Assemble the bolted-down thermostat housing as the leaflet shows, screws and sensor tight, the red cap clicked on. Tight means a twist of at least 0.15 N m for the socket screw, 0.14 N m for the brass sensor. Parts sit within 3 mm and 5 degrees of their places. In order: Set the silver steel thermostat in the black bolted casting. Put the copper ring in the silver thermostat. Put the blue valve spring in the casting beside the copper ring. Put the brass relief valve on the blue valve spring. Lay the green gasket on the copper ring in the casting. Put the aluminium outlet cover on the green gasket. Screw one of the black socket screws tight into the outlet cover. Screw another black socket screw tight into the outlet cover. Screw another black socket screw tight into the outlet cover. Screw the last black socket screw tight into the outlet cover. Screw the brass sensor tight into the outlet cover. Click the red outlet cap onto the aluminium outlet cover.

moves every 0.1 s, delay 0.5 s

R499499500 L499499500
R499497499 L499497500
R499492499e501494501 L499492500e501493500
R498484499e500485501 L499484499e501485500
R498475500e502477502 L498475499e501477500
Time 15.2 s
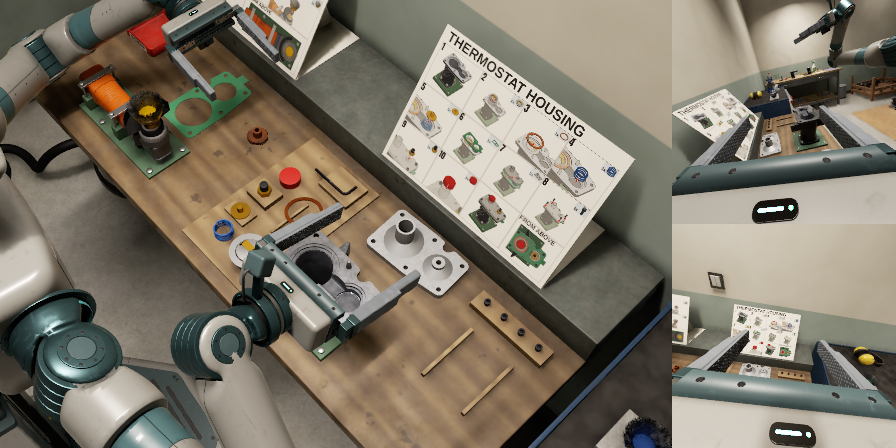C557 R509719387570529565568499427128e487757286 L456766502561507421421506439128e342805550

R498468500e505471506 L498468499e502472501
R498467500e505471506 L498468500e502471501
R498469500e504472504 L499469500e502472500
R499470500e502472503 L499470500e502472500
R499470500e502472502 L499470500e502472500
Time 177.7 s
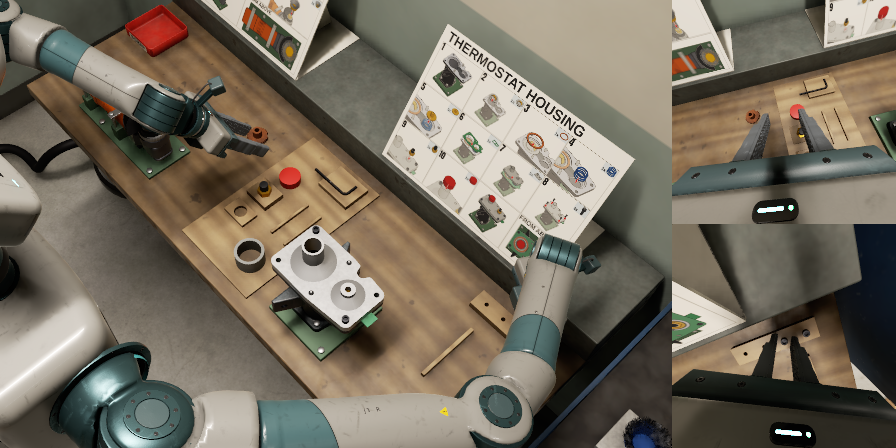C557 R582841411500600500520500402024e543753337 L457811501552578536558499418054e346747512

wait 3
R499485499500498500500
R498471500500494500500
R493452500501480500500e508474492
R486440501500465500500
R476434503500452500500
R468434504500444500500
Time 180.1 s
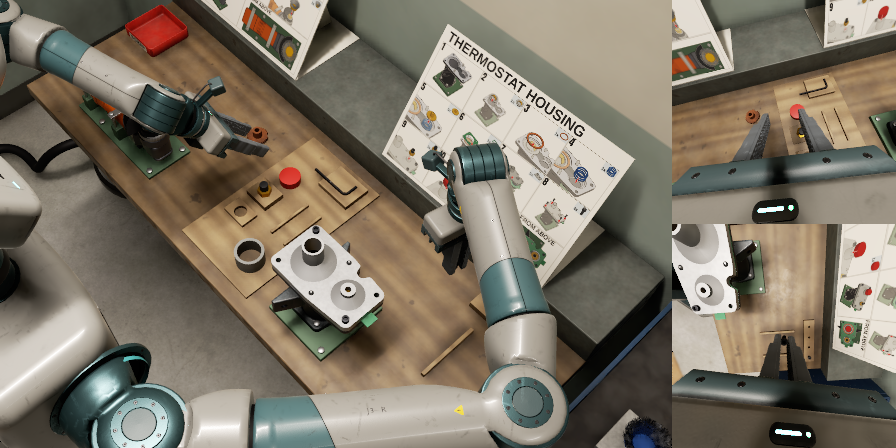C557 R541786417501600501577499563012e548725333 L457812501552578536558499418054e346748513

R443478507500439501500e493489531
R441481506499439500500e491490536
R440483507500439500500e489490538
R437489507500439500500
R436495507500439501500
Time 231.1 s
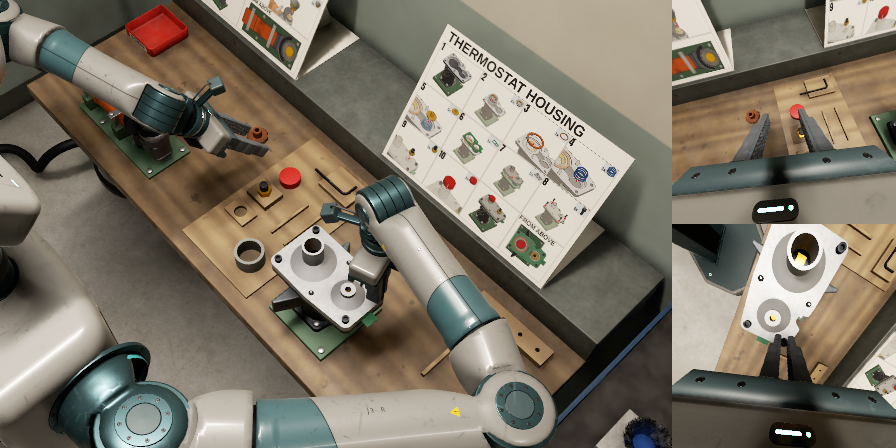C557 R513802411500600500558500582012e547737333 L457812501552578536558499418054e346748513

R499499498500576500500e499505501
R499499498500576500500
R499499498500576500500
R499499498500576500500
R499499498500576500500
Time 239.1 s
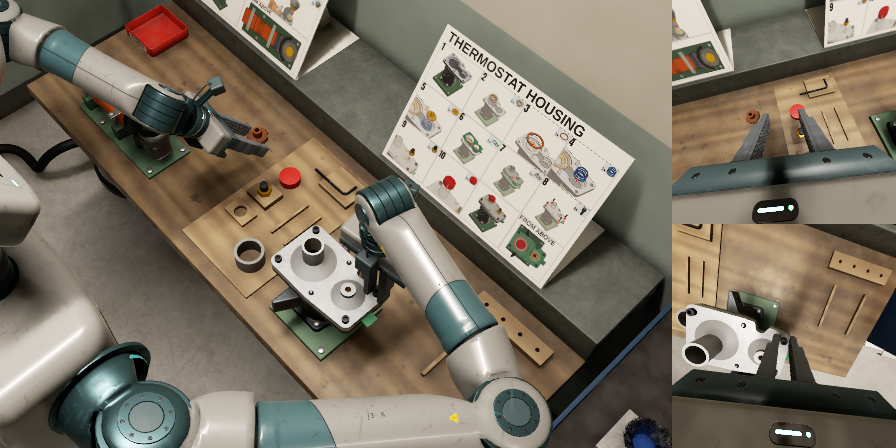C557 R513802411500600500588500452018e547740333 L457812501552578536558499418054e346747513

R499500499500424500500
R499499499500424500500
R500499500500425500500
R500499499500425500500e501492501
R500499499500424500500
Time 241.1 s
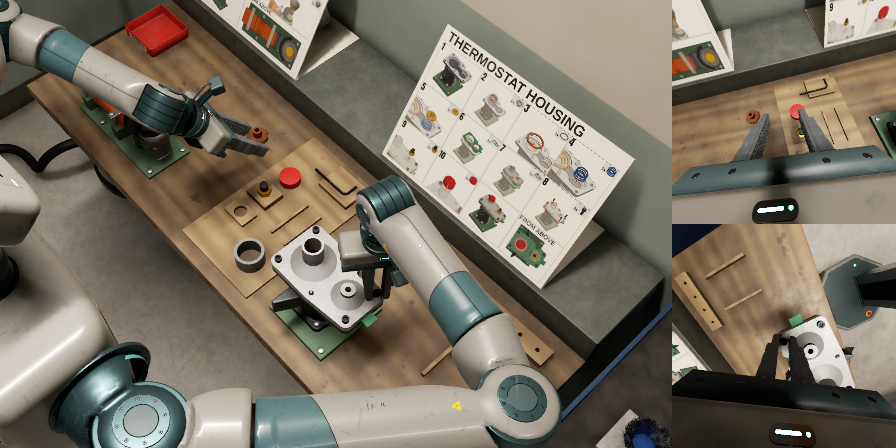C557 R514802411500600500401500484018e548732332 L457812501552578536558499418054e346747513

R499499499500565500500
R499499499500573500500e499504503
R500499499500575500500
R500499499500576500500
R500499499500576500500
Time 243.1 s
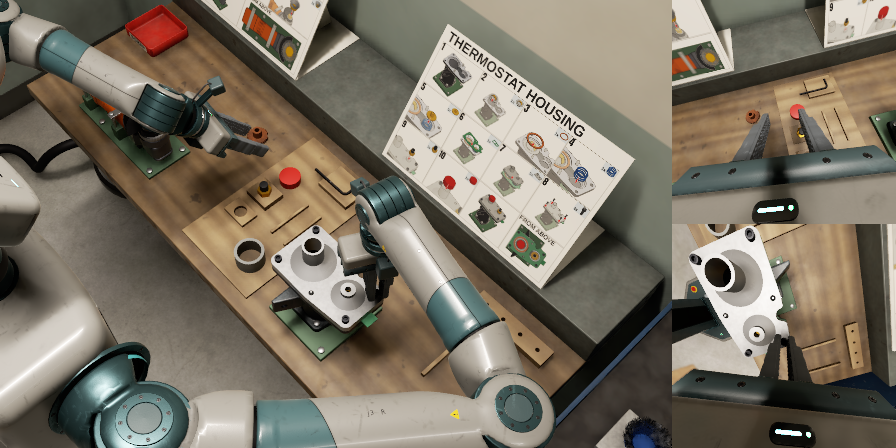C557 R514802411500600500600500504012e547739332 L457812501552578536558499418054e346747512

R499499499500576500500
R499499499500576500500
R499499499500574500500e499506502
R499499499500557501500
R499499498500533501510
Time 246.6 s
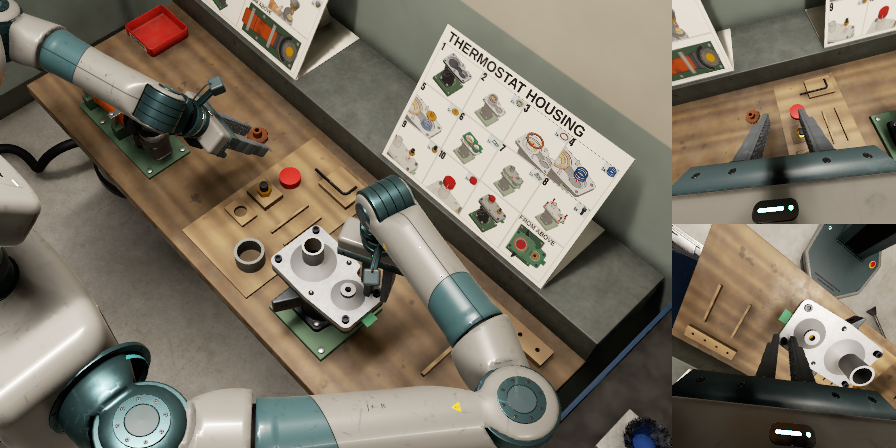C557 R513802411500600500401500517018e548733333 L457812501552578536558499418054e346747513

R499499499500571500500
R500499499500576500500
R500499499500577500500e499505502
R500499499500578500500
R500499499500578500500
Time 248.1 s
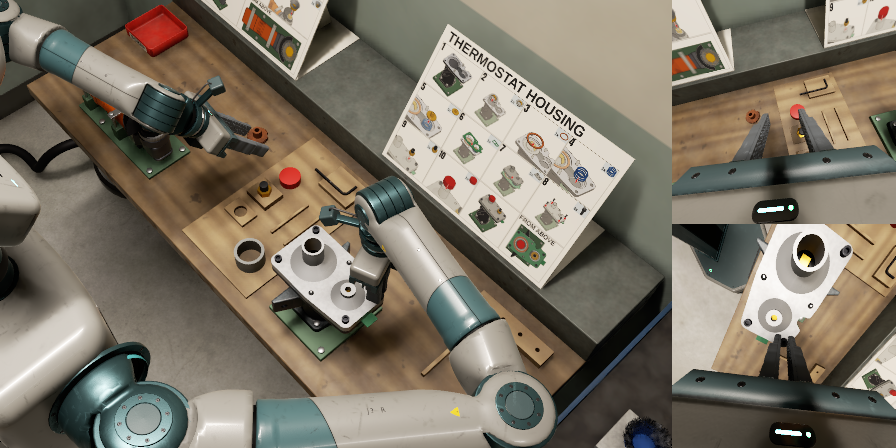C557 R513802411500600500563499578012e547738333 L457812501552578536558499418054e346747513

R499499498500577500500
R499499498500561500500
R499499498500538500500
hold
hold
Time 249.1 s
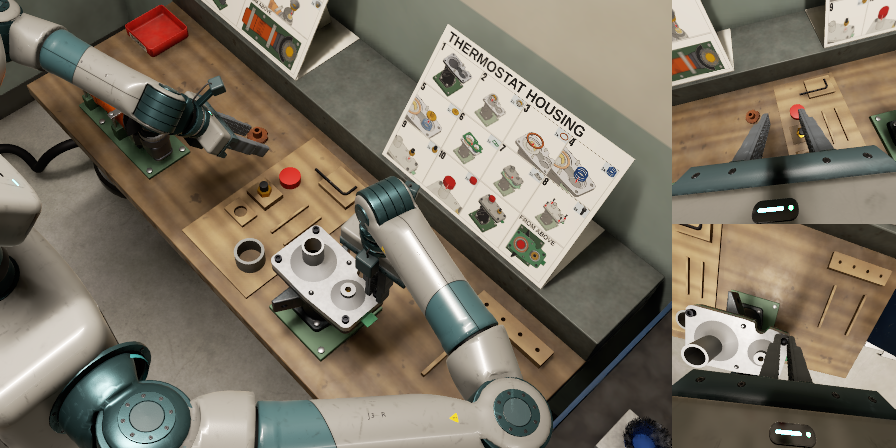C557 R514802411501600501575500434012e546742333 L457812501552578536558499418054e346747513

R499499498500564501500
R499499498500549501500
hold
hold
hold
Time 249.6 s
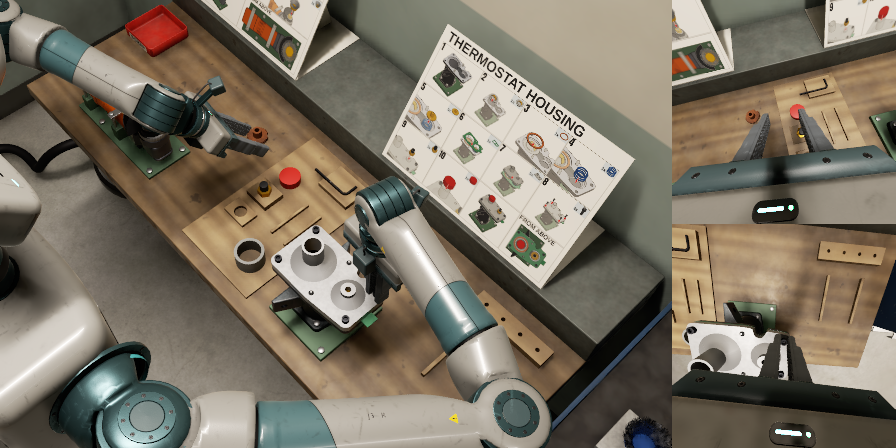C557 R514802411501600501548500412012e546742333 L457812501552578536558499418054e346748513

hold
hold
R500499499500523499500
R500499499500542500500
R500499498500542500500
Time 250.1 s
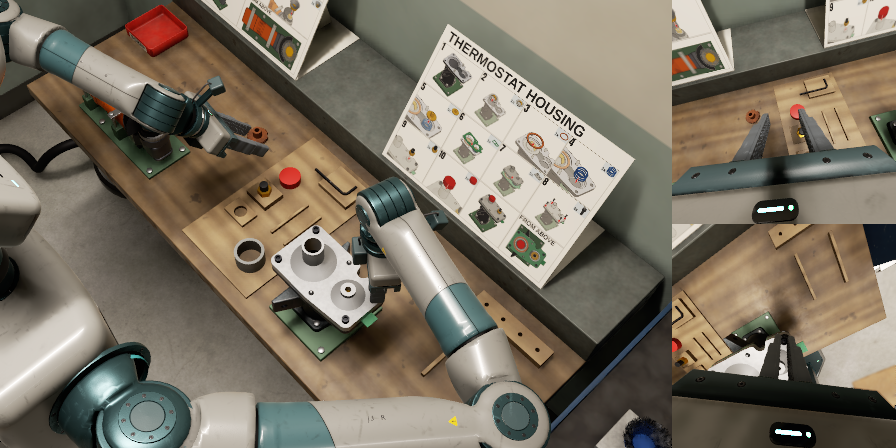C557 R513802411500600501508501400012e546743332 L457812501552578536558499418054e346748513

R499499498500527500500
hold
hold
hold
hold
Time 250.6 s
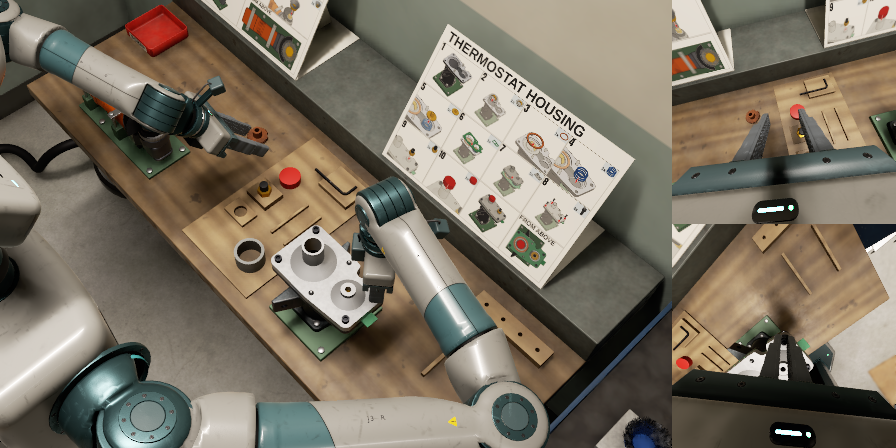C557 R514802411500600501482501402012e546744332 L457812501552578536558499418054e346748513

R499499499500523500500
R499499499500542500500e499502502
R499499499500542500500
hold
hold
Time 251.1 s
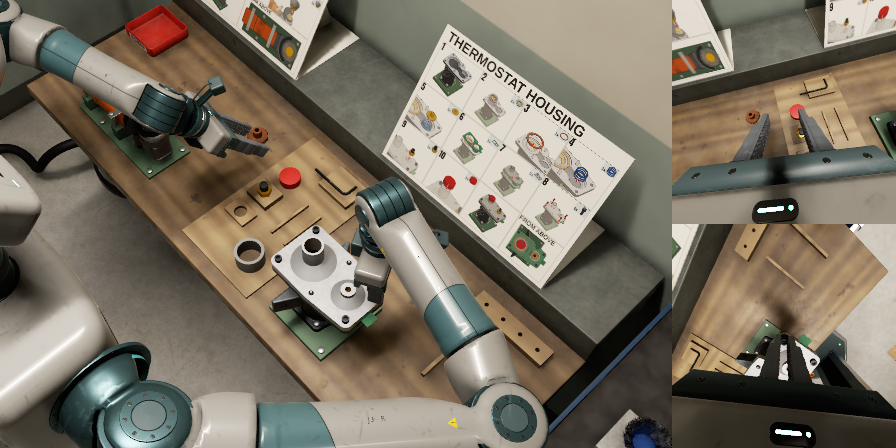C557 R514802411501600501467501406012e546745332 L457812501552578536558499418054e346748513

hold
hold
hold
R499499498500478500510
R499499498500455500506
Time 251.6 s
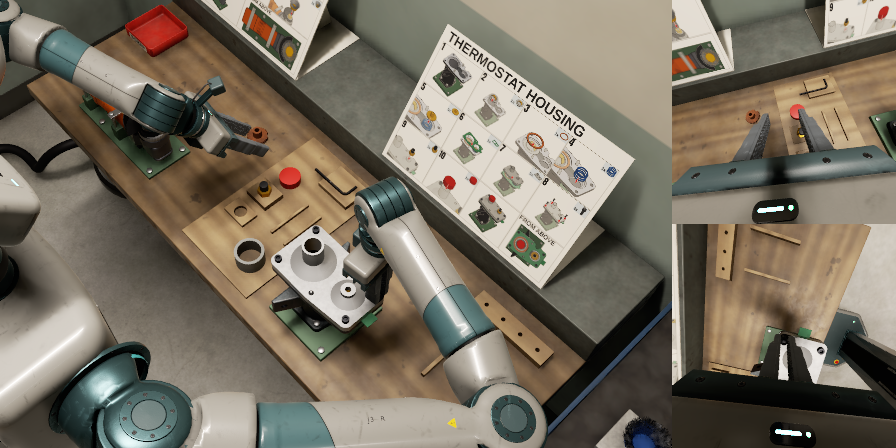C557 R514802411501600501433501426012e546745333 L457812501552578536558499418054e346747512

R500499499500435500500
R500499499500427500500
R500499499500425500500
R500499499500425500500e502491500
R499499499500424500500
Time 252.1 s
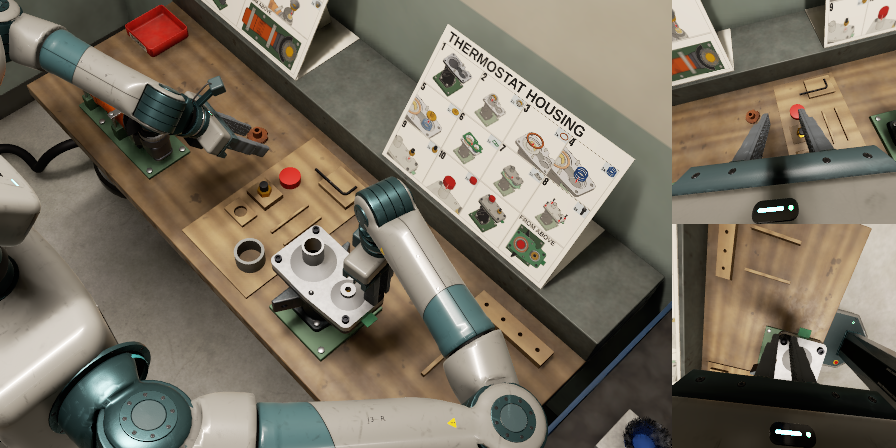C557 R513802411501600501440501420022e546745333 L457812501552578536558499418054e346747512

R499499499500424500500
R499499499500424500500
R500499499500424500500
R499499499500424500500
R499500498500424500500e501493501
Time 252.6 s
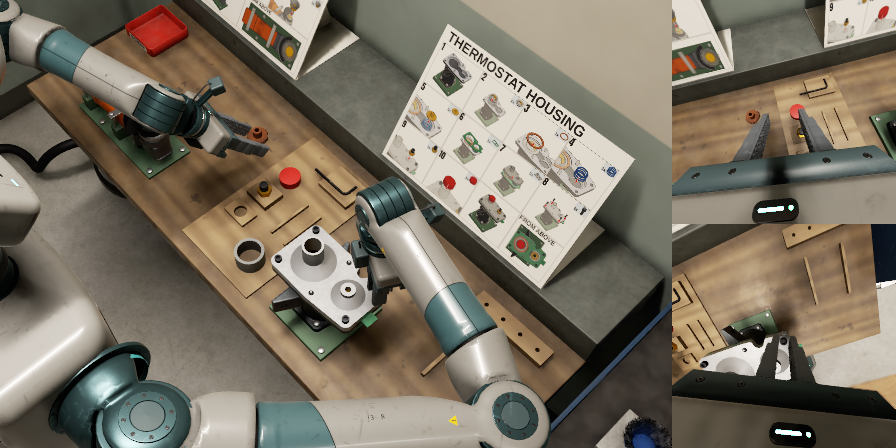C557 R514802411500600500533500406018e546743332 L457812501552578536558499418054e346747512

R499500498501424500500
R500499499500424500500
R500499499500424500500
R499500499500424500500
R499500498500424500500e501494500
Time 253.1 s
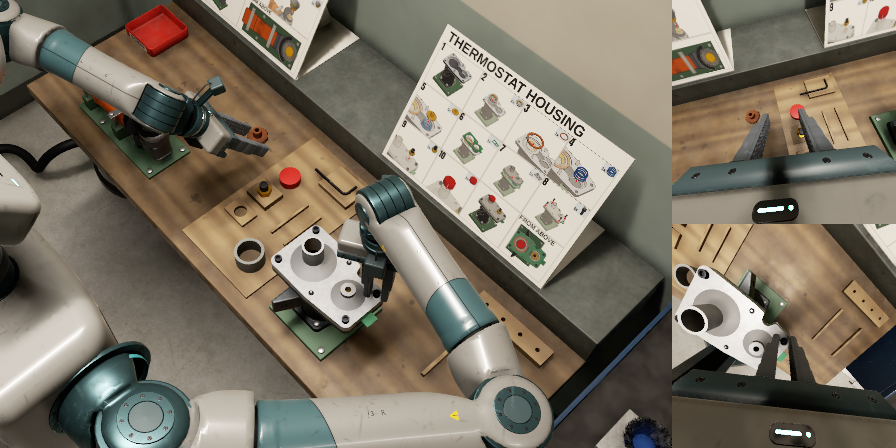C557 R513802411500600500598500481018e547740333 L457812501552578536558499418054e346747513

R499499498500425500500
R500498499500425500500
R500499499500424500500
R500499500500424500500e501493501
R499499499500424500500
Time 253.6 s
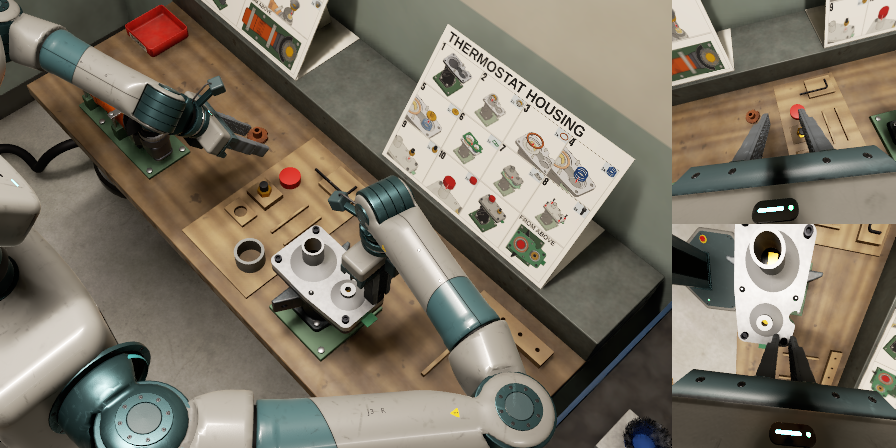C557 R513802411500600500558500582018e547737332 L457812501552578536558499418054e346747513

R499499499500424500500
R499499499500424500500
R499499499500426500500
R500499499500443500500
R499500498500467500482
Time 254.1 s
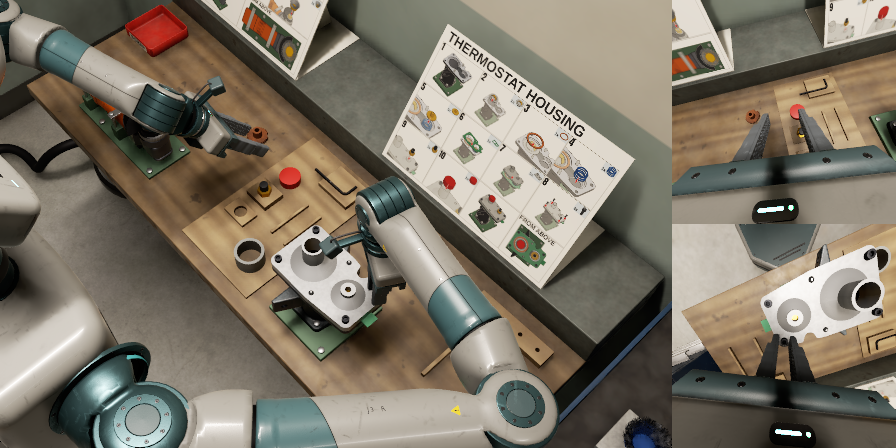C557 R514802411500600500469500595018e547735332 L457812501552578536558499418054e346748513

R499500499500504500500e500500501
R499500499500537500500e500500501
R499500499500561500500
R500500499500572500500
R500499499500576500500
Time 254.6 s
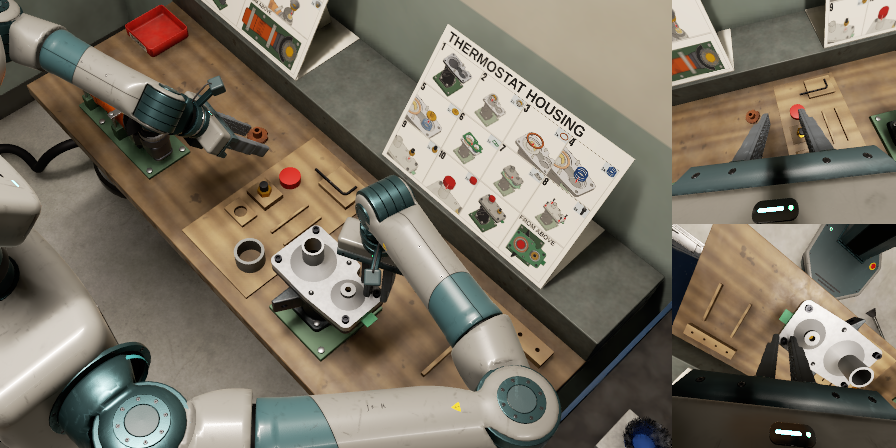C557 R514802411500600500405500530017e547733333 L457812501552578536558499418054e346748513

R500499499500578500500
R500499499500579500500
R500499499500579500500e499504502
R500499499500578500500
R499499499500578500500
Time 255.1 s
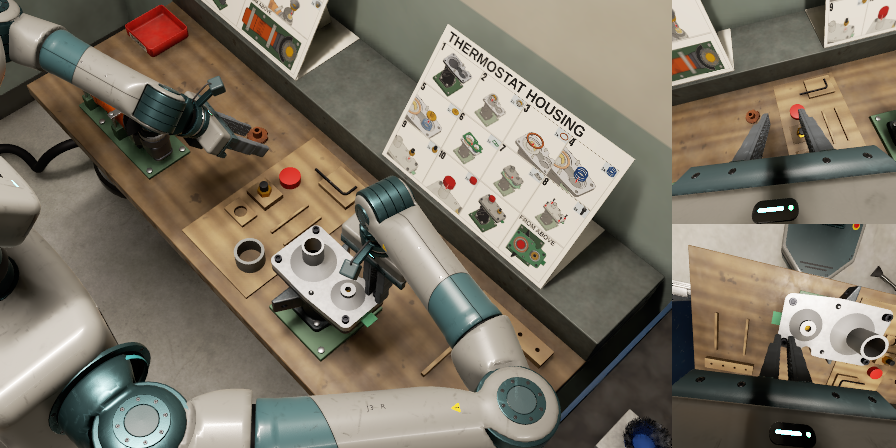C557 R513802411500600500436500577012e547734333 L457812501552578536558499418054e346747513

R499499499500578500500
R499500499500578500500
R499500499500578500500
R499500499500578500500e499506501
R500500498500578500500
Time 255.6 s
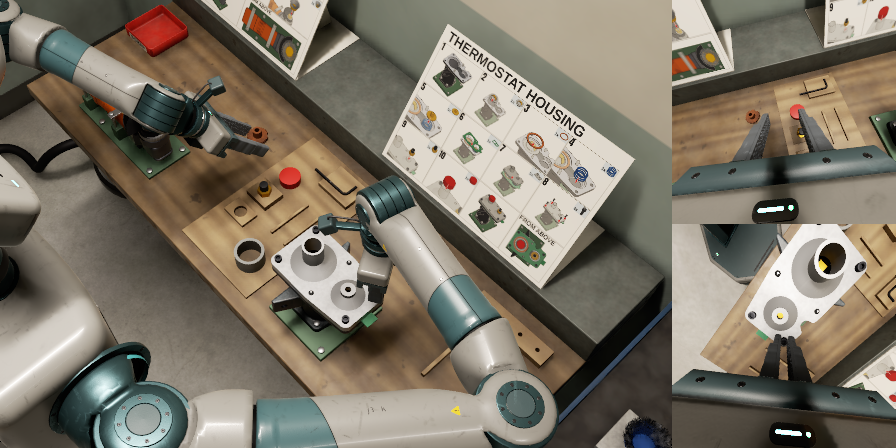C557 R514802411500600500536500593012e547736333 L457811501552578536558499418054e346747513

R500499499500578500500
R499499499500579500500
R499499499500579500500
R500499499500576500500e499506501
R500499499500557500500
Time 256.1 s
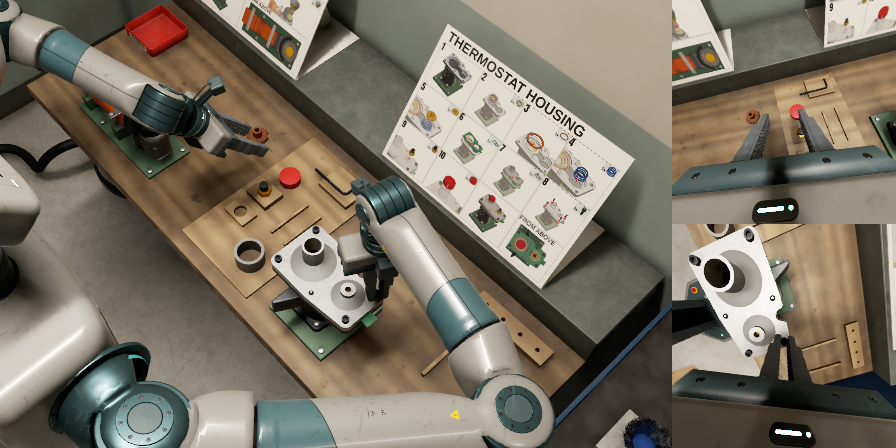C557 R514802411500600500599500514012e547739332 L457811501552578536558499418054e346747513

hold
hold
hold
R499500499500502500500
hold
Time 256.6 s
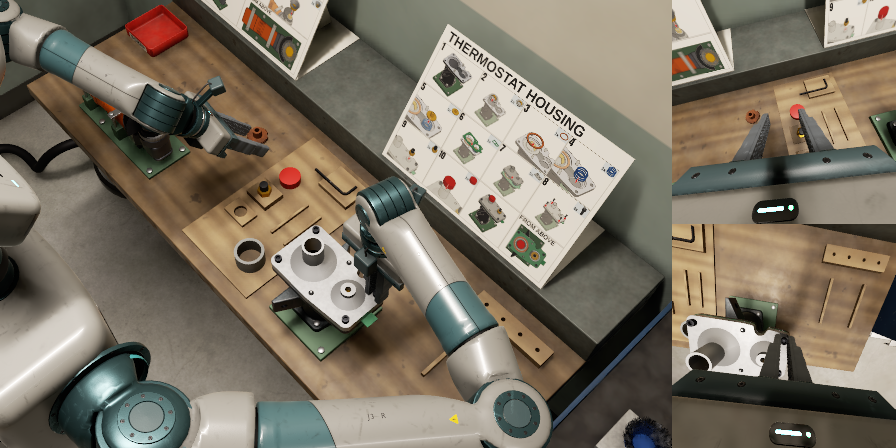C557 R513802411500600501555501416012e546742332 L457812501552578536558499418054e346748513

hold
hold
R499500499500523500500
R500500499500542500500
R500499499500542500500
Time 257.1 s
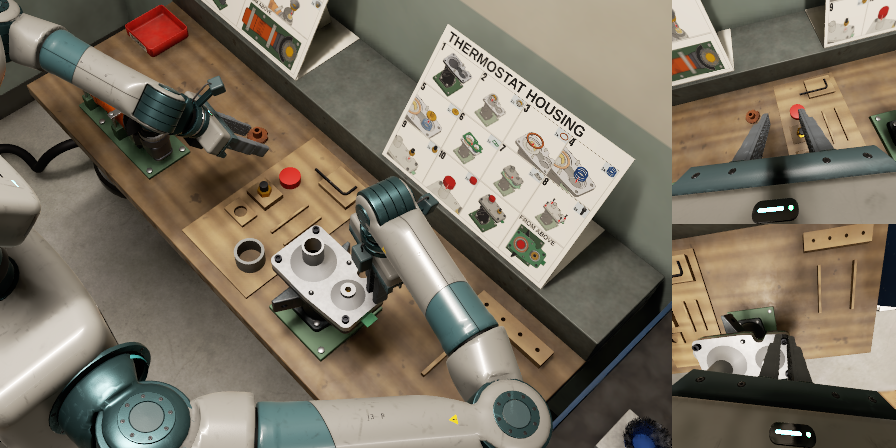C557 R514802411500600501544501410012e546742332 L457811501552578536558499418054e346748513

R500499499500527500500
hold
hold
hold
hold
R499499499500523500500
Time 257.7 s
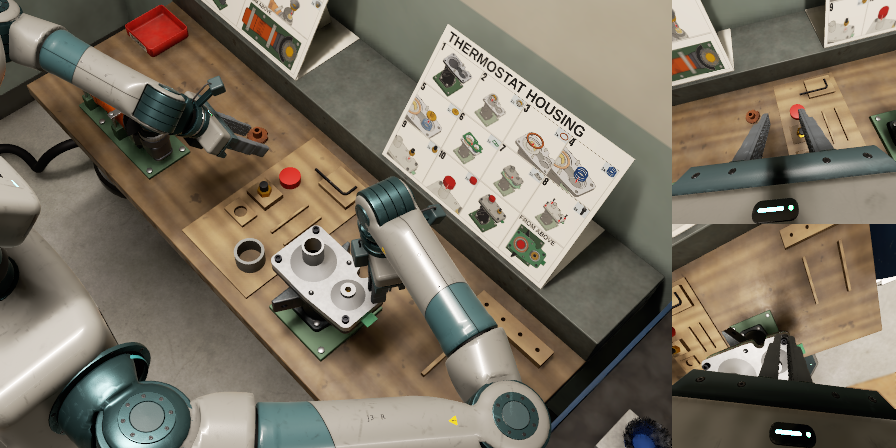C557 R514802411500600501510501401012e546743332 L457812501552578536558499418054e346748513

R499499498500542500500
R499499499500542500500
hold
hold
R499500499500504500500
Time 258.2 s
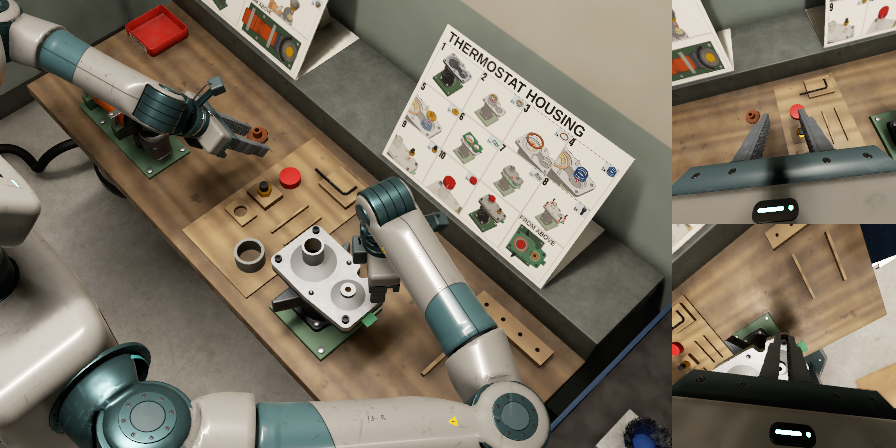C557 R514802411500600501504501400012e546743332 L457812501552578536558499418054e346748513

hold
hold
hold
R499500498500523500500e500499501
R499500498500542500500
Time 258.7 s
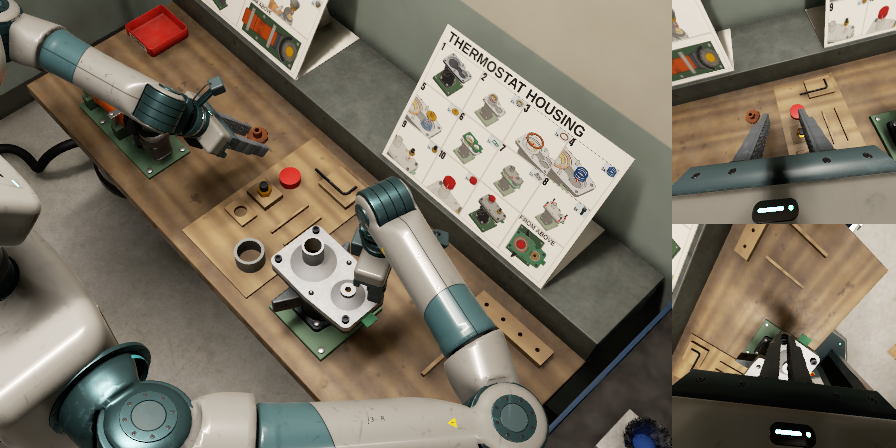C557 R514802411500600501465501406012e546745332 L457812501552578536558499418054e346748513

R500500498500542500500
hold
hold
R499499499499504500500
hold
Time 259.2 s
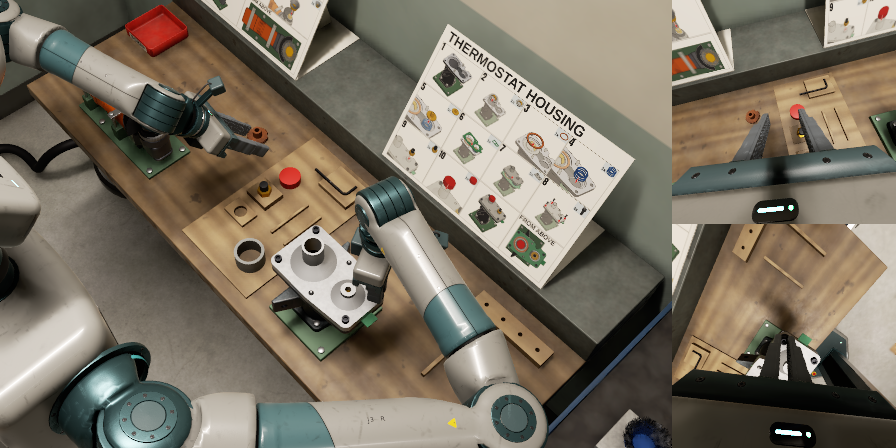C557 R513802411500600501461501408012e546745332 L457811501552578536558499418054e346748513

hold
hold
R499499499500477500510
R499499499500454500506
R500499499500435500500
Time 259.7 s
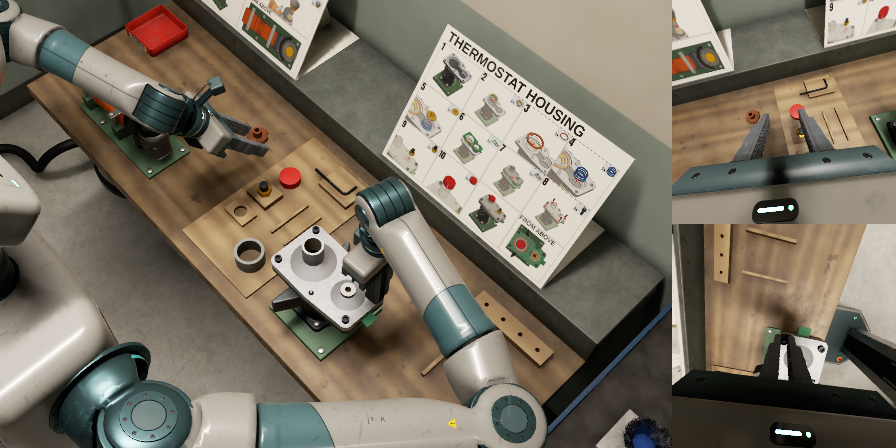C557 R514802411501600501430501428012e546745332 L457812501552578536558499418054e346748513

R500499499500428500500
R500499499500425500500e502492499
R500499499500424500500
R499499499500424500500
R499499499500424500500
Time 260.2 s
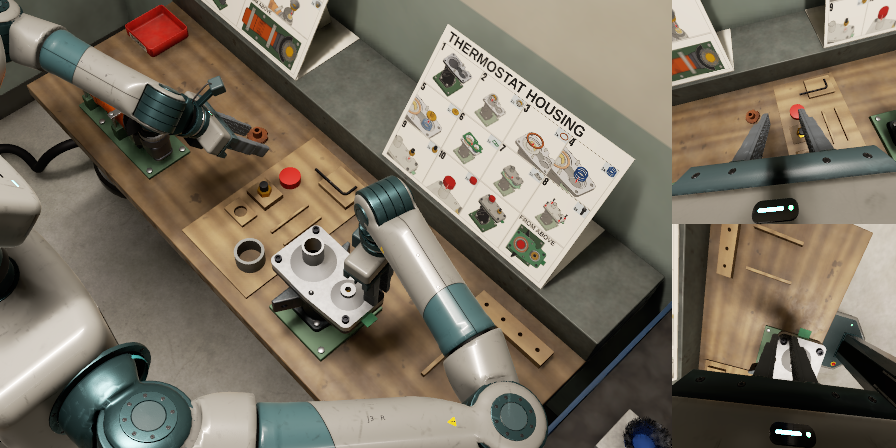C557 R513802411501600500444500417019e546745333 L457811501552578536558499418054e346748513

R499499499500424501500
R500499499500424500500e502492498
R500499499500424500500
R499500498500424500500
R499500498500424500500
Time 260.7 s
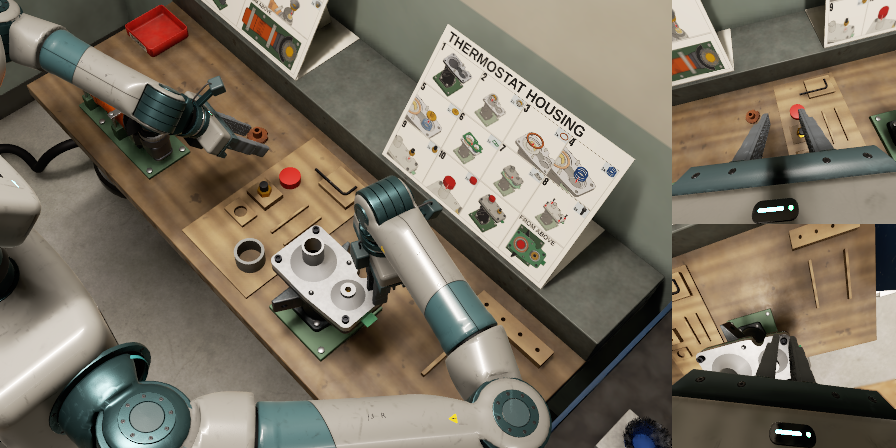C557 R514802411501600500550500413018e546742333 L457812501552578536558499418054e346748513

R499499499500424500500
R500499499500425500500e501492501
R500500499500424500500
R499500498500424500500
R499499498500424500500
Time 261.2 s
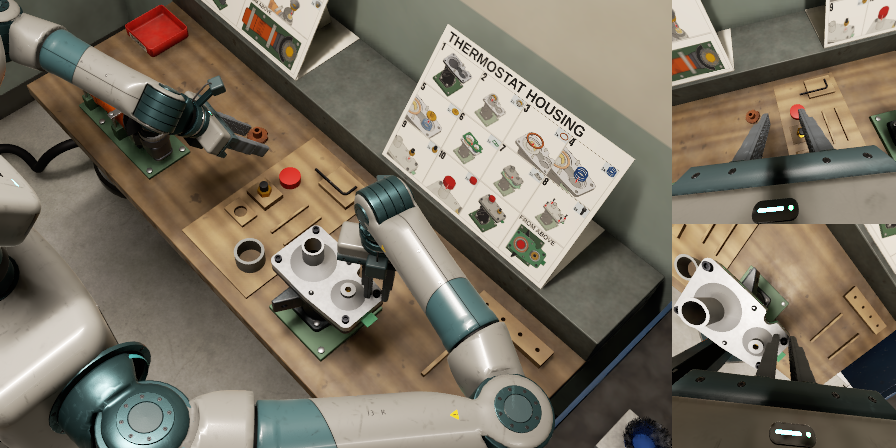C557 R513802411501600500600499499018e547739333 L457811501552578536558499418054e346747513

R499499499500424500500
R500499499500424500500
R500499499500424500500e500495502
R500499499500424500500
R499499499500424500500
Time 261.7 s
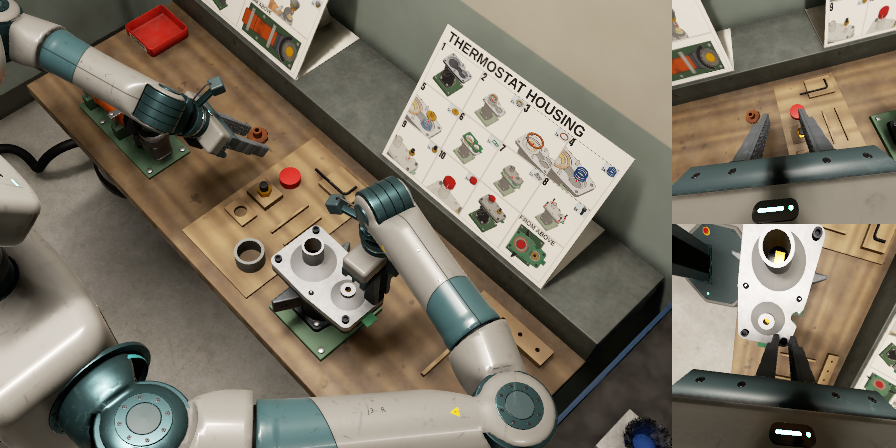C557 R514802411501600501552499586018e547736332 L457812501552578536558499418054e346747513

R499499499500425500500e500492504
R499499499500426500500
R500499499500443499500
R499500499500467500482
R499500498500504500500
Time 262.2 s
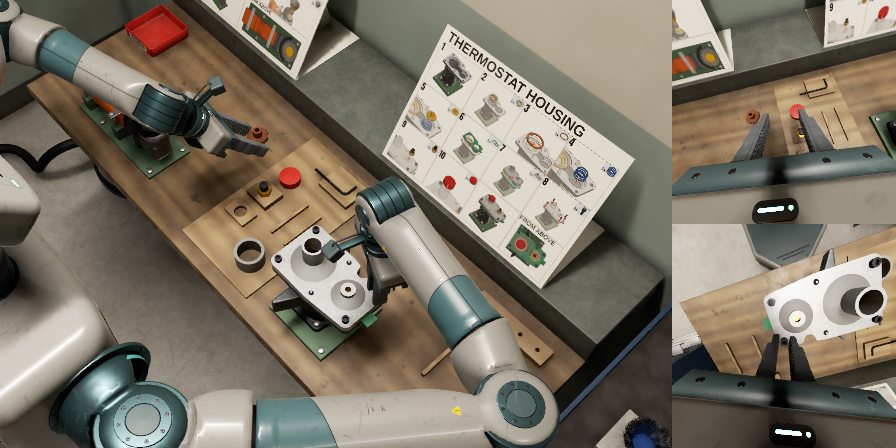C557 R514802411500600501462500592018e547735332 L457811501552578536558499418054e346747513

R499500499500537500500
R500500499500561500500
R500500499500572500500
R500499499500577500500
R500499499500578500500e499504502
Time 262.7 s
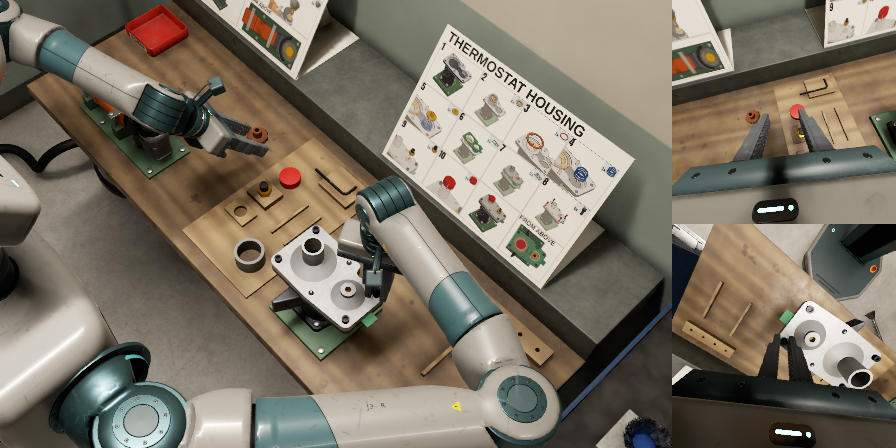C557 R514802411500600500404500529012e548733333 L457812501552578536558499418054e346748513

R500499499500578500500
R500499499500578500500
R499499499500578500500
R499499499500578500500
R499500499500578500500e499505502
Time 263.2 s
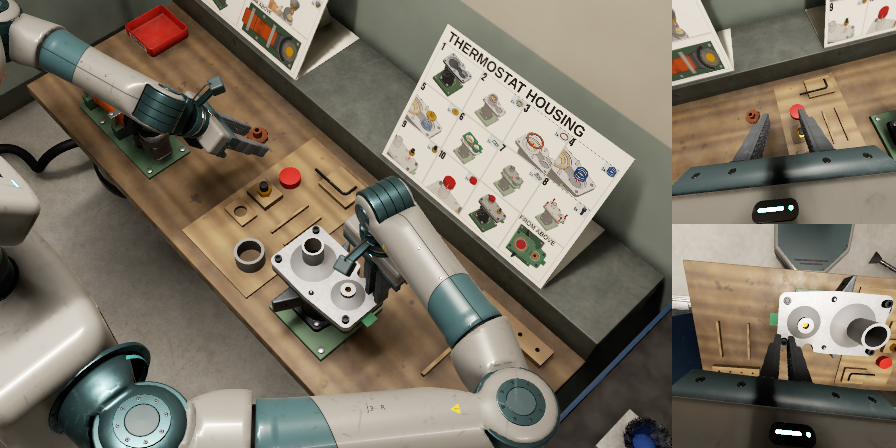C557 R513802411500600500447500585012e547735333 L457812501552578536558499418054e346748513

R499500499500579500500
R499500499500579500500
R499499499500578500500
R500499498500578500500
R500499498500578500500
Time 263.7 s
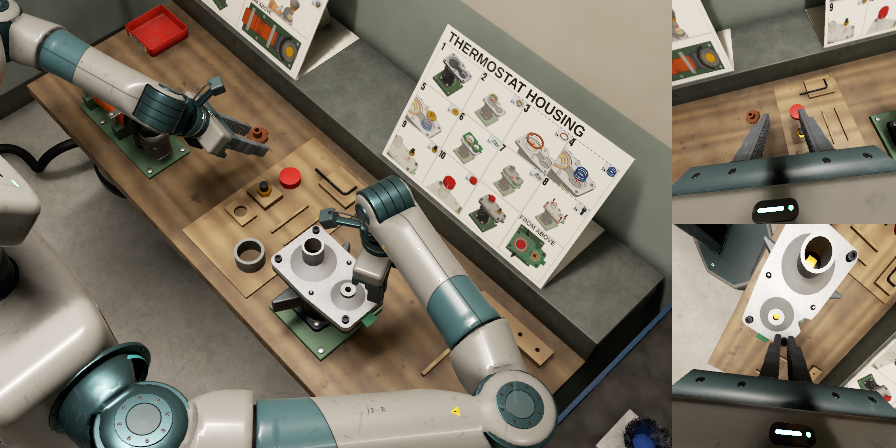C557 R514802411500600500548500588012e547737333 L457811501552578536558499418054e346747513

R499499499500579500500e499506501
R499499499500579500500
R500500499500576500500
R500500499500557500500
hold
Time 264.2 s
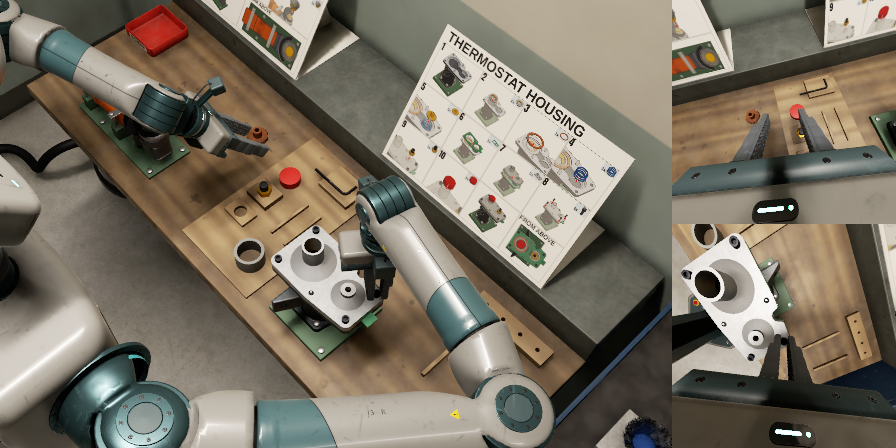C557 R514802411500600500600500500013e547739333 L457812501552578536558499418054e346747513

hold
hold
hold
hold
R500500499500524500500
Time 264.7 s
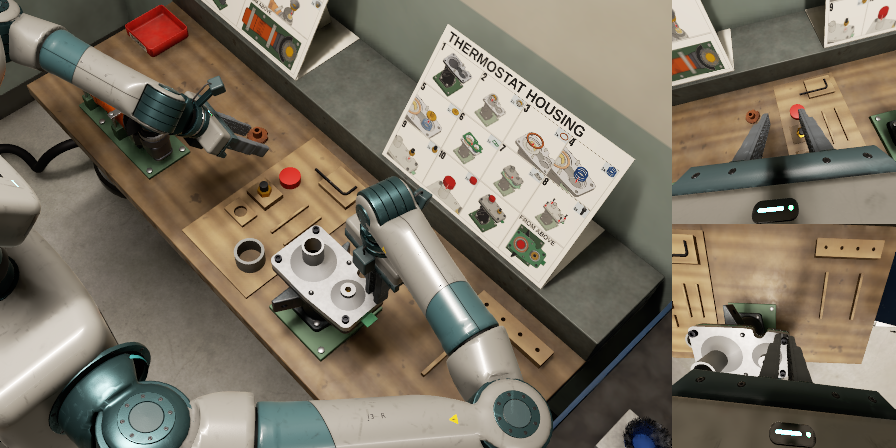C557 R513802411500600501552501415012e546742332 L457811501552578536558499418054e346747513

R500500499500543500500
R500499499500542500500
R499499498500527500500
hold
hold
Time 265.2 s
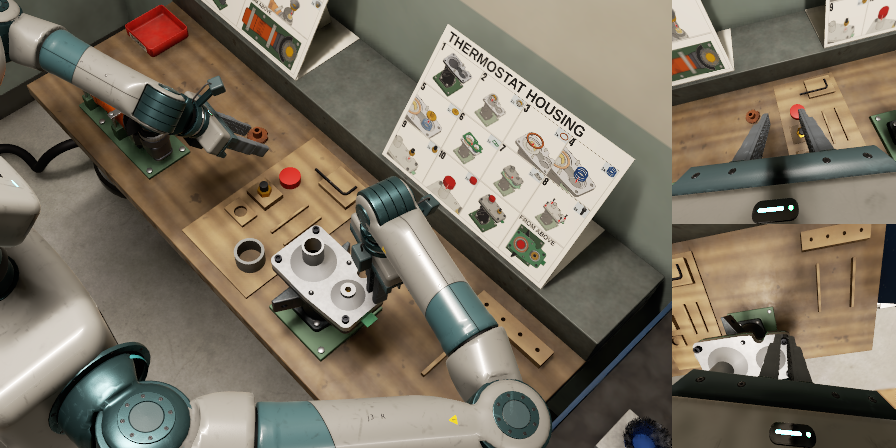C557 R513802411500600501542501409012e546742332 L457811501552578536558499418054e346747513

hold
hold
R499499499499523500500
R499499499499542500500e500501502
R499499499499541500500
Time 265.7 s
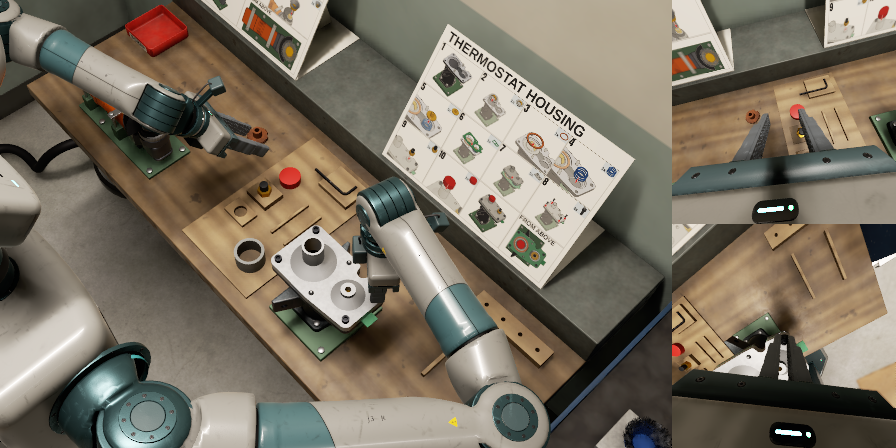C557 R514802411500600501502501400012e546744332 L457812501552578536558499418054e346748513

R500499499500526500500
R500499498500511500500
hold
hold
hold
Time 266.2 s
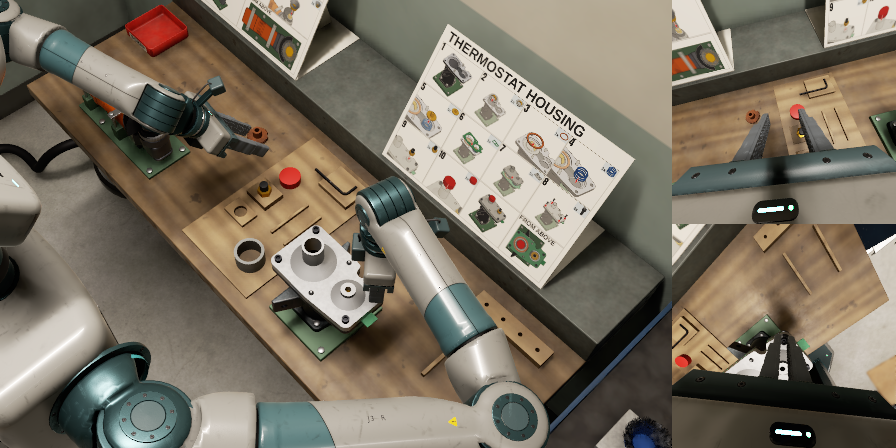C557 R513802411500600500484500401012e546744333 L457811501552578536558499418054e346747513

R500499498500523500500
R500499498500542500500
R499499498500542500500
R499499499500527500500
hold
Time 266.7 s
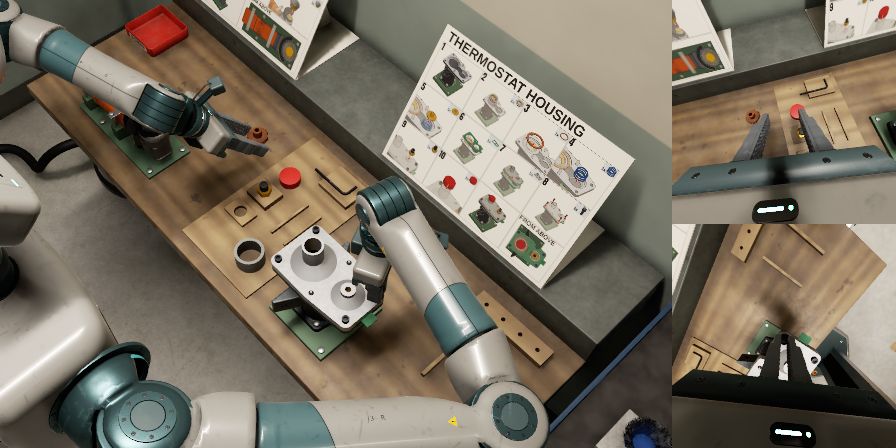C557 R513802411500600501462501408012e546744332 L457812501552578536558499418054e346747513

hold
hold
hold
R499500499500477500510
R499500499500454500506
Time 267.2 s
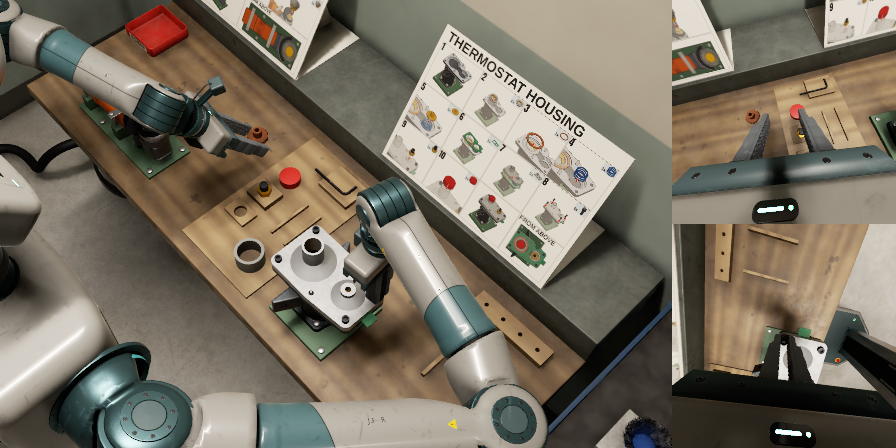C557 R514802411500600501430501428012e546745332 L457812501552578536558499418054e346747513

R499500499500435500500
R500499499500428500500e502491500
R500499499500426500500
R500498499500425500500
R499499499500424500500
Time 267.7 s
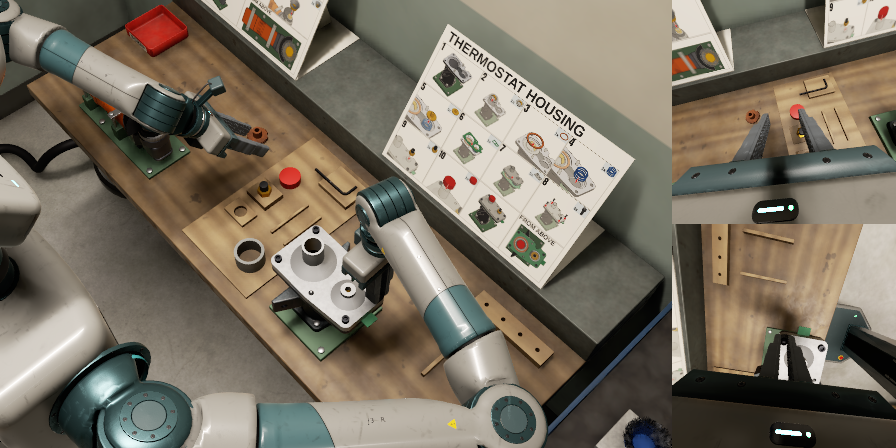C557 R514802411500600501431501428017e546745332 L457811501552578536558499418054e346747513

R499499499501424500500
R499499499501424500500e501492501
R500499499501424500500
R500499499500424500500
R499500498500424500500
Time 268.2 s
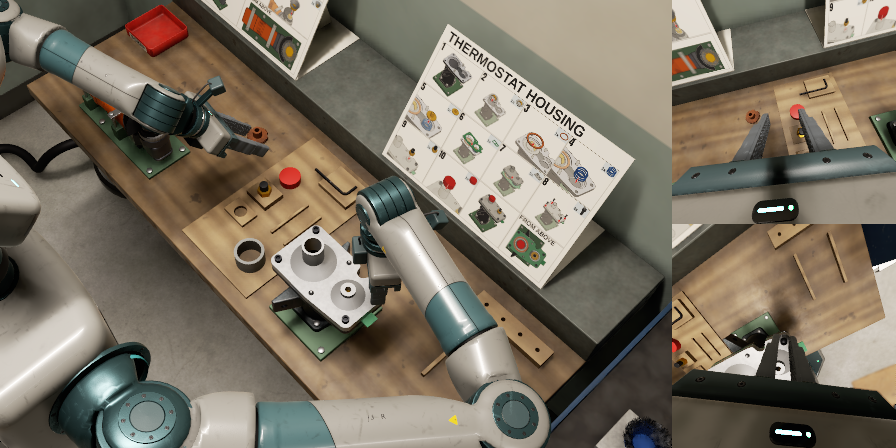C557 R514802411500600500518500402018e546743333 L457811501552578536558499418054e346747513

R499500498500424500500
R499499499501424500500e501493500
R500499499501424500500
R499499499500424500500
R499500498500424500500
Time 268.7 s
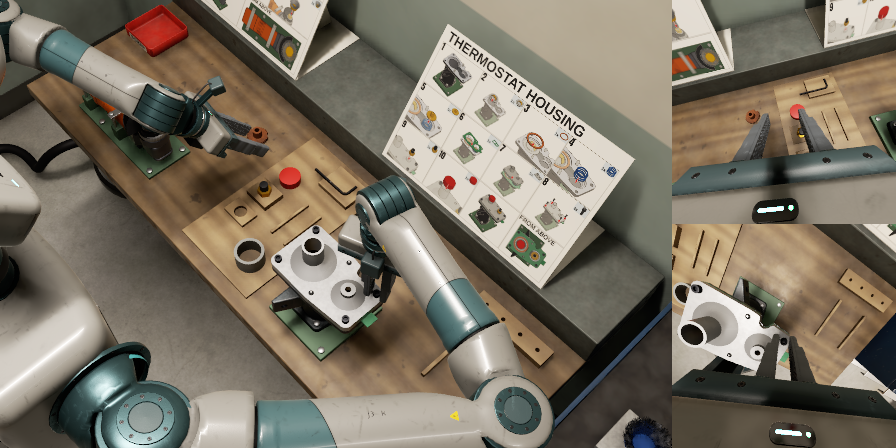C557 R514802411500600500597500476018e547739333 L457812501552578536558499418054e346748513

R499499499500424500500
R500499499500424500500e501492501
R500499499500424500500
R500499499500424500500
R499499499500425500500
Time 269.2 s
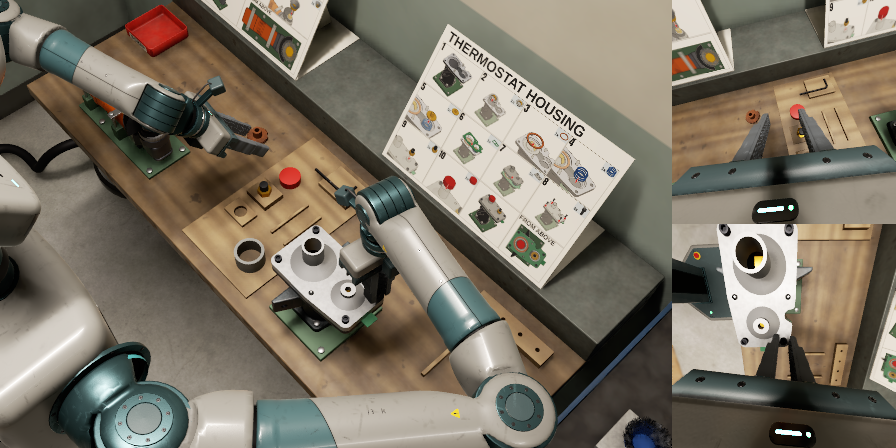C557 R514802411500600500570500571018e547737332 L457812501552578536558499418054e346748513

R499499499500425500500
R499499499501424500500
R499499499501425500500e500494502
R500499499501443500500
R499500498500467499482
